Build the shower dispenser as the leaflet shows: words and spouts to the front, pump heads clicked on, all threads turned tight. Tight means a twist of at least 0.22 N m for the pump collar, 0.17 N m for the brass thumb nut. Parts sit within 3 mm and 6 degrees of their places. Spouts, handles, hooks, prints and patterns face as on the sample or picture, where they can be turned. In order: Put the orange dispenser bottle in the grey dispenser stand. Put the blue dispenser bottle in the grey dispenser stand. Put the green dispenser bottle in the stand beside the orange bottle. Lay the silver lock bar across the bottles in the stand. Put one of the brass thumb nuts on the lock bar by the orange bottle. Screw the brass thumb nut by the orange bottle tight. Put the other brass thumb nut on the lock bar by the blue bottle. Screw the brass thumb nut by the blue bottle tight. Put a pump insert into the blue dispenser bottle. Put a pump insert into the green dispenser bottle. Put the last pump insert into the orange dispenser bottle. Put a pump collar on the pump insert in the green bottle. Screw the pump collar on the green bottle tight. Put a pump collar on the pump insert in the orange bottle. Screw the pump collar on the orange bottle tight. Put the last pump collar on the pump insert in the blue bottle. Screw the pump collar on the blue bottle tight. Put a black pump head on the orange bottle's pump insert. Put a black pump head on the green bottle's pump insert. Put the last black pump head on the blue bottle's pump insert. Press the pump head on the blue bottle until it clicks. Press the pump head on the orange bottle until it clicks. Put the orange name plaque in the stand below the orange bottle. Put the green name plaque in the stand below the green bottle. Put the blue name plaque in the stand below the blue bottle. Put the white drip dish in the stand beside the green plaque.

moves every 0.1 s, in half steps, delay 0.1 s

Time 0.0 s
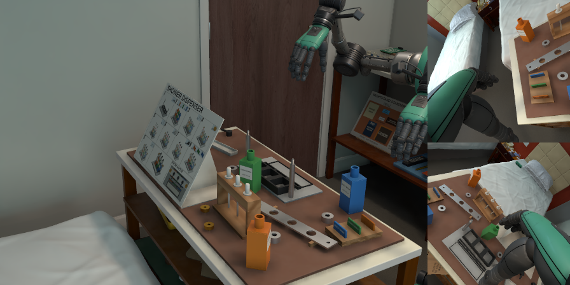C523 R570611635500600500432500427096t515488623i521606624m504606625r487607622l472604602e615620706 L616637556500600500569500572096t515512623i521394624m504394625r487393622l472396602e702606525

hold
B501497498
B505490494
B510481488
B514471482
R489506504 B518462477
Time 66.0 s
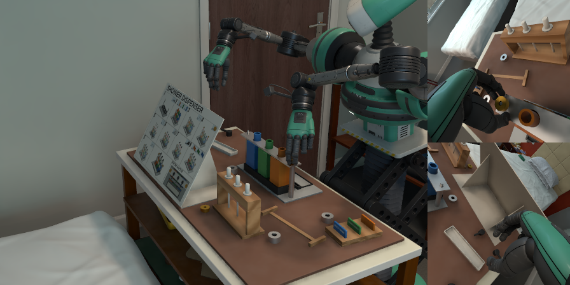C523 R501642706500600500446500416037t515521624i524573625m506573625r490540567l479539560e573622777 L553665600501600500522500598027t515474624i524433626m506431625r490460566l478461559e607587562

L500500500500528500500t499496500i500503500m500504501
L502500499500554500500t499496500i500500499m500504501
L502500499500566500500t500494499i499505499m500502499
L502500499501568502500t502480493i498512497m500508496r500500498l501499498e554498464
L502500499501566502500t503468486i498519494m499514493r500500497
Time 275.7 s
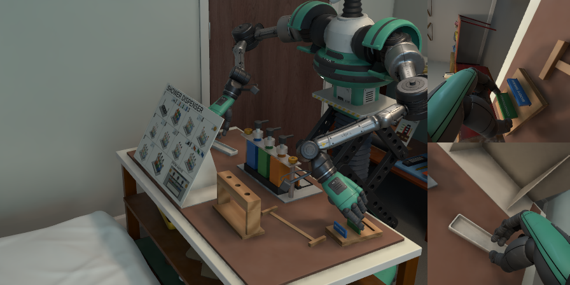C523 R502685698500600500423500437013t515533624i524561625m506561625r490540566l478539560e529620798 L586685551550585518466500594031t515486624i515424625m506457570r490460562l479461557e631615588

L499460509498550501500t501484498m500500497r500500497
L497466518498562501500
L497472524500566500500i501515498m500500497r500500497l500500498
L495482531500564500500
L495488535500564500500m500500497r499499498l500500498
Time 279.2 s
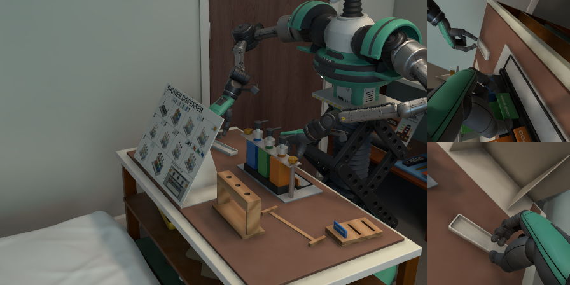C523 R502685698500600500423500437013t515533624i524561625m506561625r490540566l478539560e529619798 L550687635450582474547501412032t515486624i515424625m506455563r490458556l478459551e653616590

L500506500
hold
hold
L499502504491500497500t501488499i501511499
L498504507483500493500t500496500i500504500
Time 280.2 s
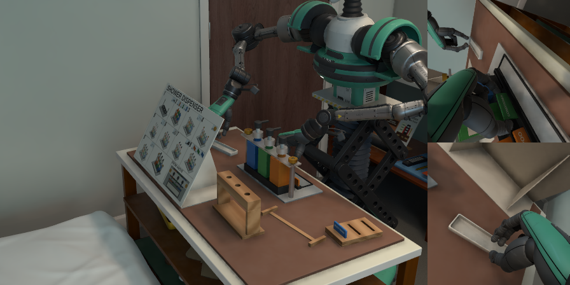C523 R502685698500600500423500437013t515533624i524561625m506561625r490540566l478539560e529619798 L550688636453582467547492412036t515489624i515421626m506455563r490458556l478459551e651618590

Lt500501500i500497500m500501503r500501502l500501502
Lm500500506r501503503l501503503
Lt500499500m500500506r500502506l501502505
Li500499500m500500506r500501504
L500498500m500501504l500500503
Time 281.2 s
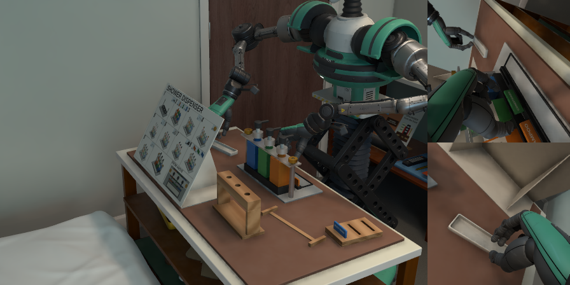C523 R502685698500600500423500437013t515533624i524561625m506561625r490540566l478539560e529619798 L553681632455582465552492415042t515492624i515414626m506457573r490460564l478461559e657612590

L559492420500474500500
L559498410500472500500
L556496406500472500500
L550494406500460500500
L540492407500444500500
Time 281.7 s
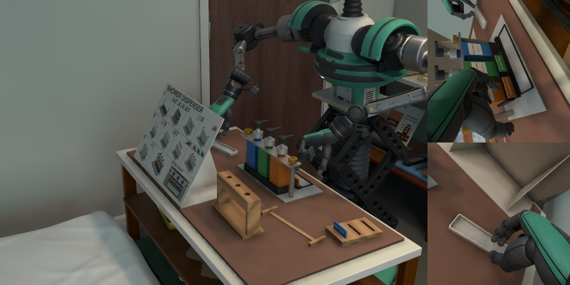C523 R502685698500600500423500437013t515533624i524561625m506561625r490540566l478539560e529619798 L569679607467582454574492433042t515493624i515414626m506457574r490460565l479461559e674597596

L531490406500434500500
L524488404500430500500e511506507
L518486406498430501500e500516500
L511486410498432501500
L504490427499432503500
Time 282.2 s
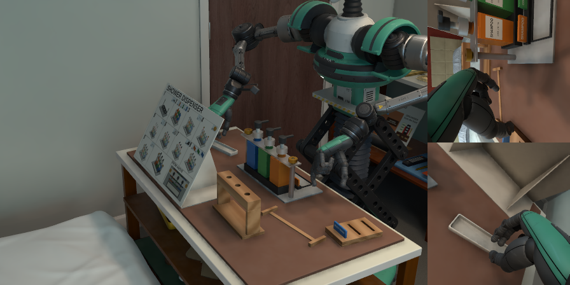C523 R502685698500600500423500437013t515533624i524561625m506561625r490540566l478539560e529619798 L577677582500582443599492489042t515493624i515414626m506457574r490460565l479461559e677598597

L499492444499430503500
L495492451497430505500
L494492454497430505500
L492492454499430504500
L492494454499432504500
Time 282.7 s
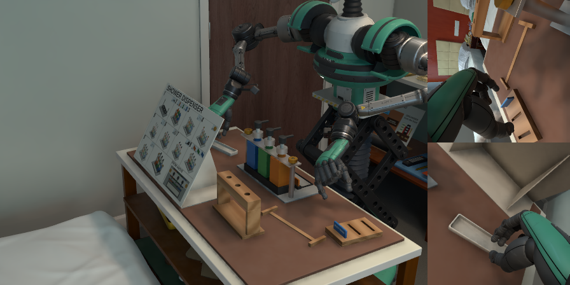C523 R502685698500600500423500437013t515533624i524561625m506561625r490540566l478539560e529619798 L577675567532583454585497552042t515493624i515414626m506457574r490460565l479461559e663605591

L491494452499432503500
L491492452499432503500
L493492452499432504500
L493494452499432504500
L494496454499432503500e425516497
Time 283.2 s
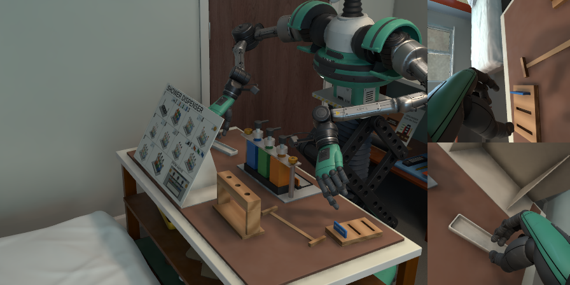C523 R502685698500600500423500437013t515533624i524561625m506561625r490540566l478539560e529619798 L576673554550585481536500593042t515493624i515414626m506457574r490460565l479461559e645612588

L497500457499432503500e427514500
L497510465499432504500e428518506
L498522475499432504500e428522511
L501532483499442504500
L501538491499454503500
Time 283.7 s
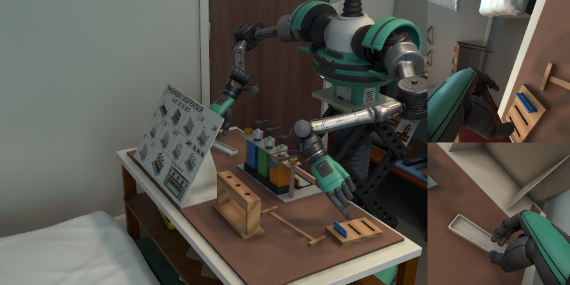C523 R502686698500600500423500437013t515533624i524561625m506561625r490540566l478539560e529620798 L576678547549586513475500597042t515493624i515414626m506457574r490460565l479461559e626617590

L501528497498472501500
hold
hold
hold
L500516500
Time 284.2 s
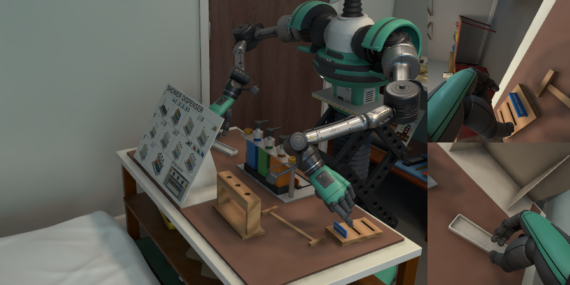C523 R502685698500600500423500437013t515533624i524561625m506561625r490540566l478539560e529619798 L576681547546587518463500593042t515493624i515414626m506457574r490460565l479461559e622619591

L500532500500502500500
L498536501
L500530500t500498500i500502500
L501518502t500496500i500504500
L500506500t500496500
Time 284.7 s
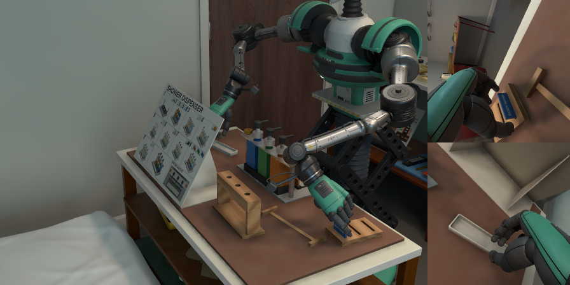C523 R502685698500600500423500437013t515533624i524561625m506561625r490540566l478539560e529620798 L576689547547587518464500593040t515491624i515416626m506457574r490460565l479461559e621622592

Lt500496500i500504500
L500500500t500496500i500504500
Li500504500
Lt500497500i500505500
Lt500501500i500501500
Lt501495499i501505499m500500499
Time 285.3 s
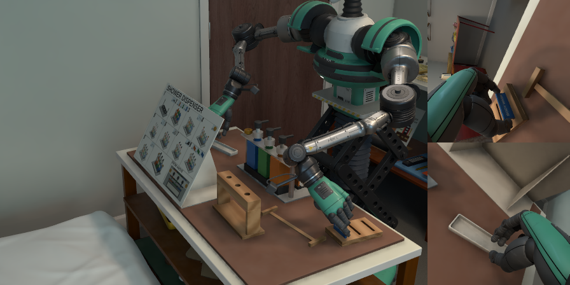C523 R502685698500600500423500437013t515533624i524561625m506561625r490540566l478539560e529620798 L576689547547587518464500593033t515487625i515421626m506457574r490460565l479461559e621623592

L500496500t501489499i501510499m500500497r500500498l500500498
L500480500t501485498i501514498r500500497l501500497
L501464502500506500500m500500497r500500497
L502456506500530500500t500484498i501515498m500500497r500500497l501499497
L501456510500554500500m500500497r500500497
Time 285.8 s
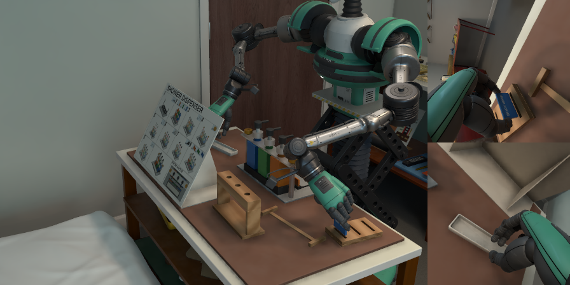C523 R502685698500600500423500437013t515533624i524561625m506561625r490540566l478539560e529620798 L576683547548587513473500596031t515485624i515422625m506456570r490460562l479461556e625620590

L502464520500564500500t501485498m500500497l500500498
L503474530499566498500m500500497r500499497l500500498e572466488
L504484539499568498500e573470493
L504490545499568498500m500500497r500499497l500499498e575476499
L506496551499566498500e575476503
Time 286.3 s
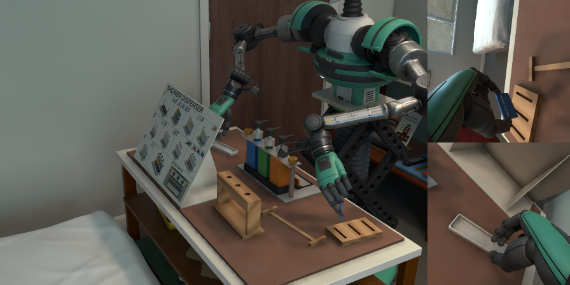C523 R502685698500600500423500437013t515533624i524561625m506561625r490540566l478539560e529619798 L577677555548586481535501594031t515485624i515422625m506456565r490459558l479460553e645612588

L507498554500566500500
L509498554502566499500m500499498r500499499l500499499
L508500552501566497500
L508500552499566498500
L508500552500566500500m500499500r499498499l500499499
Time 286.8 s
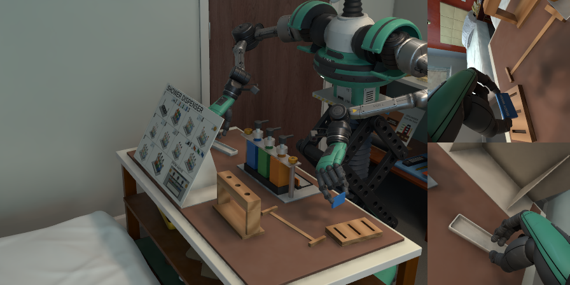C523 R502685698500600500423500437013t515533624i524561625m506561625r490540566l478539560e529619798 L578676568528585456584501555031t515485624i515422625m506455563r490458556l478459551e664605592

L508500550500568500500
L505500549499568498500
L503502556501566497500
L497504564502566499500
L491508578502566499500e522486516
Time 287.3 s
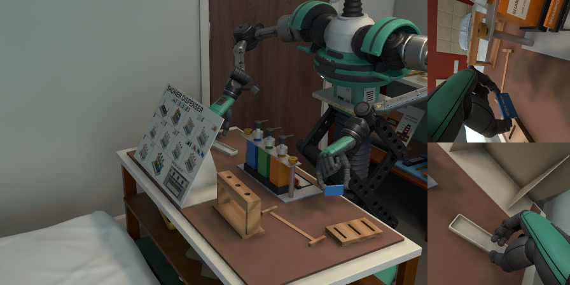C523 R502685698500600500423500437013t515533624i524561625m506561625r490540566l478539560e529619798 L578676584497585447600499494031t515485624i515422625m506455563r490457556l478458551e678596598

L486512593500568500500
L479514597500568500500
L472514597502564499500
L462510596502554499500
L455508596502542499500
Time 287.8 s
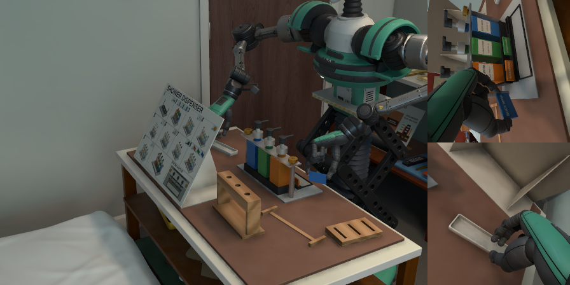C523 R502685698500600500423500437013t515533624i524561625m506561625r490540566l478539560e529619798 L570679610468585457579499439031t515485624i515422625m506455563r490457556l478458551e675596596

L450504594502534499500
L446502593502528499500
L443502592500526500500
L443502590500526500500t500485498
L442502588500526500500e415562489
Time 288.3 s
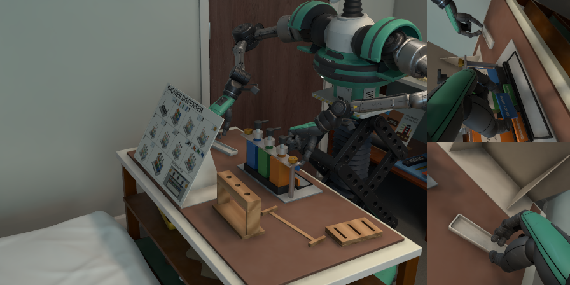C523 R502685698500600500423500437013t515533624i524561625m506561625r490540566l478539560e529620798 L555680636458585468559499420031t515485624i515422625m506455563r490457556l478458551e657613590

L440504582502526499500
L444514560501520502500
L455524536501514502500
L476518516
hold
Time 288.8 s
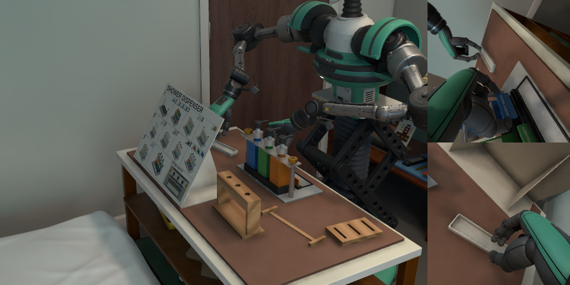C523 R502685698500600500423500437013t515533624i524561625m506561625r490540566l478539560e529620798 L542684650453585475546499411031t514485624i515422625m506455563r490457556l478458551e640625591

hold
L502498499500500500500
hold
L500500500
L500508500501502504500
L502514499501502508500
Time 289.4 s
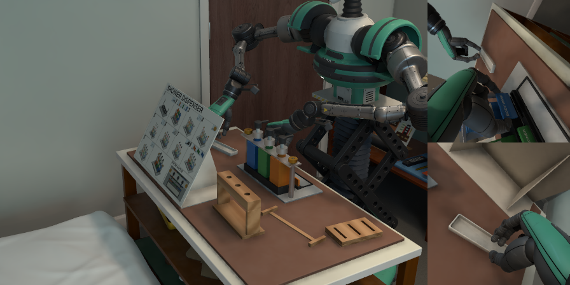C523 R502685698500600500423500437013t515533624i524561625m506561625r490540566l478539560e529620798 L542684650453585476546500411031t514485624i515422625m506455563r490457556l478458551e640625591

L504516499
L503512501
L501508502
hold
hold
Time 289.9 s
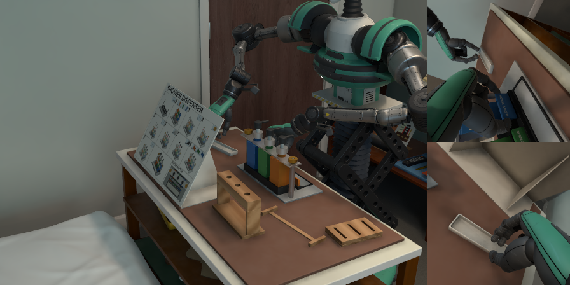C523 R502685698500600500423500437013t515533624i524561625m506561625r490540566l478539560e529620798 L542687650449583476545501411031t513485624i514423625m506455563r490457556l478458551e641626591

L500494500
L500486500
L498488501
L500494500
hold
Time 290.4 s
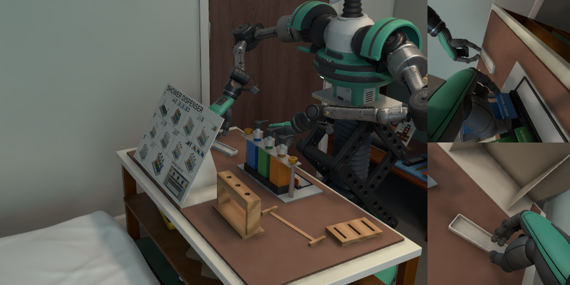C523 R502685698500600500423500437013t515533624i524561625m506561625r490540566l478539560e529620798 L542685650450583476545501411031t514485624i515422625m506455563r490457556l478458551e641625591

hold
L500502500504496492500
L497506499508494485500
L497510499507496489500
L500512500
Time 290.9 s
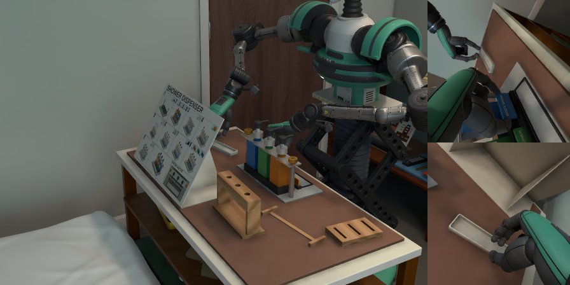C523 R502685698500600500423500437013t515533624i524561625m506561625r490540566l478539560e529620798 L542686650456587478547502412031t514485624i515422625m506455563r490457556l478458551e639625591

L503508501
hold
L500500500
Lt503484498
hold
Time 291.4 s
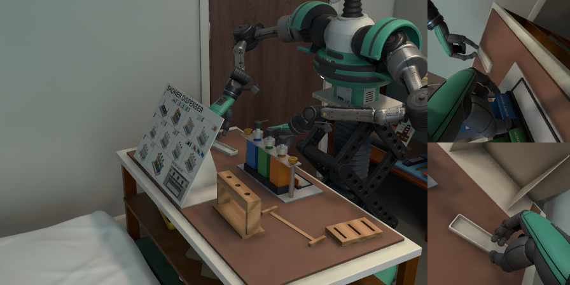C523 R502685698500600500423500437013t515533624i524561625m506561625r490540566l478539560e529620798 L542687650456587478548502412032t514485624i515423626m506455563r490457556l478458551e639625591

hold
L497502505490500495500t501492499i501508499
L496502508482498491500t499500500i500501500
Lt499501500i500499500
Lt500501500i500498500
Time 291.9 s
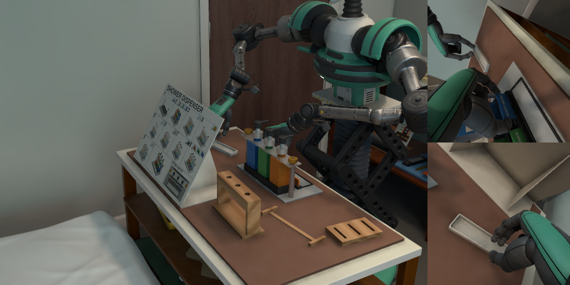C523 R502685698500600500423500437013t515533624i524561625m506561625r490540566l478539560e529620798 L542688651460587471548493413034t514487624i515422626m506455563r490457556l478458551e636627592

Lt500501500i500497500
Lt500502500i500497500
Lt500503500i500497500
Lt500501500m500501504r500501502l500501501
Lt501500500m500501506r500502506l501502505
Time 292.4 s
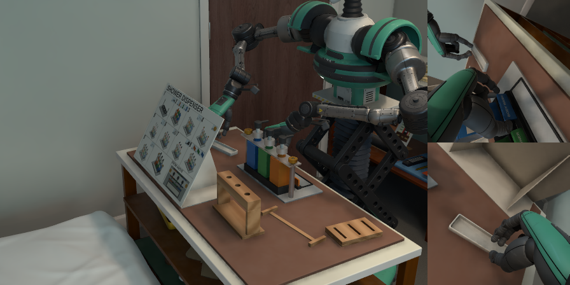C523 R502685698500600500423500437013t515533624i524561625m506561625r490540566l478539560e529620798 L542688651460587471548493413039t514490624i515418626m506455563r490457556l478458551e636627592

Lm500500506r500501504l500502504
R500512500500502500500 L500486500m500501505l500501502
R500528500 L502468499m500501504r500500502l501501503
R502534499 L519464486m500501504l501501503
R500532500t500501500 L543470463500498500500l501501503
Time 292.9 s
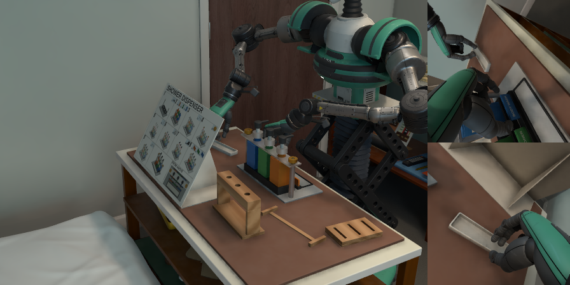C523 R502689698500600500422500437013t515533624i524561625m506561625r490540566l478539560e529622797 L542683650460587471548493413037t515490624i515418626m506457572r490458561l478461556e638624590

R500522500t500504500i500496500m500496500 L558480439500494500500r500500502
R502510499 L562490419500492500500r500500502l500500502
Rt500504500i500496500m500496500 L559496408499492498500r500500502
Rt500504500i500496500m500496500 L556496405499492498500
Rt500504500i500496500m500496500 L554496405500492500500r500501501
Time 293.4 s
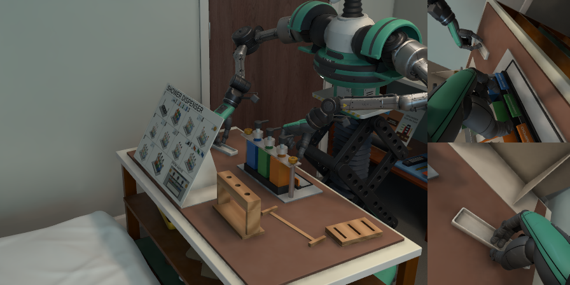C523 R502693698500600500422500437005t515537624i524557625m506557625r490540566l478539560e530623797 L558680631462587469553493416037t515490624i515418626m506457574r490458564l478461559e662608591

Rt500504500i500495500m500495500 L552494406500492500500
Rt500499500i500495500m500495500 L548492407499492498500r500501501
Rt500508497i499497498m500497498r500500499l501500499 L545488410499490498500
Rt502519492i498493496m499493495r500500497l501500497 L542486413500486500500e542470526
Rt503529486i497490494m499490493 L540484414500486500500
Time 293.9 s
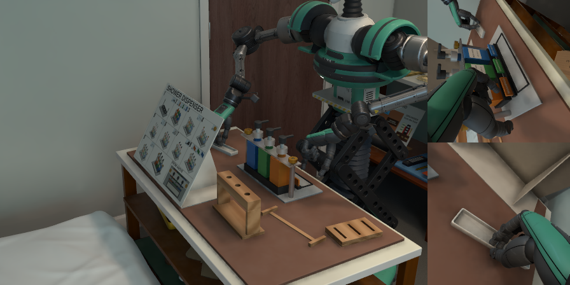C523 R502693698500600500422500437000t515538624i524553625m507553625r490540566l479539559e530623797 L571677605465587465561493421037t515490624i515418626m506457574r490460566l478461559e677595598

Ri497489495r500500497l501500497 L534484424500488500500
Rt503526488m499489494r500500497l501500497 L529486438500490500500
Rr500500497 L517490461
Rr500500497l500500498 L507496483
Rr500500497l500500498
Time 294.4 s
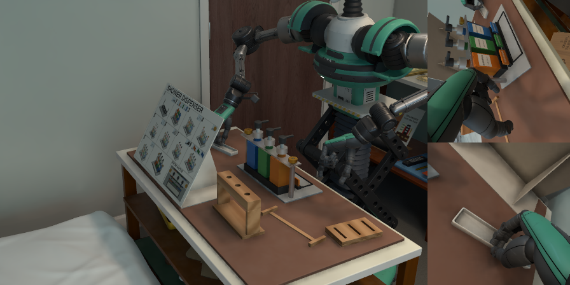C523 R502693698500600500422500437000t515540624i523553625m508553624r490540561l479539555e530623797 L579674589468587463567493426037t515490624i515418626m506457574r490460566l478461559e682592602

hold
Rr500501498l500501498
R507484496
R520460489500502500500e493486498
R544456473500504500500r499501499l500501499
